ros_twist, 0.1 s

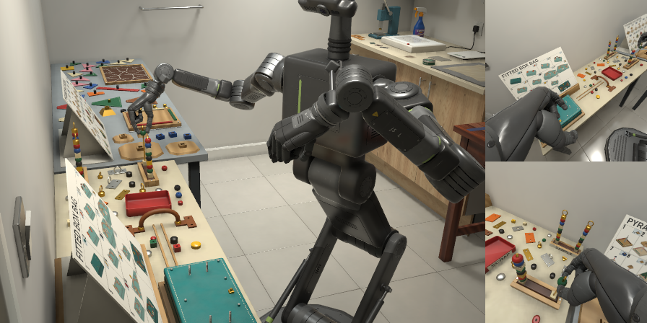R 242 -640 156, 14 30 -94, 91 -42 0, 8, tips 16 29 124, 16 59 125, 6 45 64, -10 42 56, -22 41 51. L 429 201 375, -27 -28 -92, -76 65 2, 29, tips 15 -16 124, 15 -78 125, 6 -44 74, -10 -41 66, -22 -39 59. Base. Camera 1232 872 826, -64 -65 -41, -71 70 1

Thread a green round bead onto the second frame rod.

right_twist: {linear: {x: -0.001, y: -0.002, z: -0.154}, angular: {x: 0.10, y: -0.06, z: 0.00}}
right_gripper: {position: 0.000}
right_thumb: {thumb_x: 0.000, thumb_y: 0.000, thumb_z: 0.000}
right_index: {index_x: 0.000, index_y: 0.000, index_z: 0.000}
right_middle: {middle_x: 0.000, middle_y: 0.000, middle_z: 0.000}
right_ring: {ring_x: 0.000, ring_y: 0.000, ring_z: 0.000}
right_little: {little_x: 0.000, little_y: 0.000, little_z: 0.000}
left_twist: {linear: {x: 0.000, y: 0.000, z: 0.000}, angular: {x: 0.00, y: 0.00, z: 0.00}}
left_gripper: {position: 0.030}
left_thumb: {thumb_x: 0.000, thumb_y: 0.000, thumb_z: 0.000}
left_index: {index_x: 0.000, index_y: 0.000, index_z: 0.000}
left_middle: {middle_x: 0.000, middle_y: 0.000, middle_z: 0.000}
left_ring: {ring_x: 0.000, ring_y: 0.000, ring_z: 0.000}
left_little: {little_x: 0.000, little_y: 0.000, little_z: 0.000}
cmd_vel: {linear: {x: 0.000, y: 0.000}, angular: {z: 0.00}}
